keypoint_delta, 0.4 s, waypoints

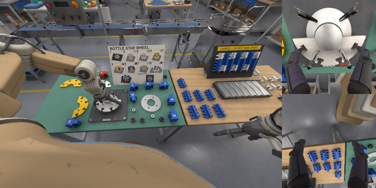R 413 450 90, 0 100 0, -99 0 12, 126, tips 0 -74 146, 0 74 147. L -230 570 315, -1 100 8, 100 1 6, 126, tips 0 85 140, 0 -83 141. Base. Head 17 54. Camera 621, 0 82 58, 100 0 0

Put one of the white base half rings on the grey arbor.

R500500499i500500500 L499514498502499502502500501t500490505i500516506 B500500500
